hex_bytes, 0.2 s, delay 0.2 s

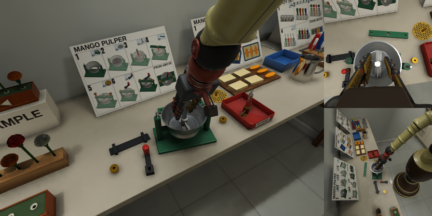R 45 380 424, -16 90 41, 94 2 33, 38. Base. Camera 506, -5 65 75, 100 7 0

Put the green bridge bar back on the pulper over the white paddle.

7F98006557FC80C7F0B58800800800
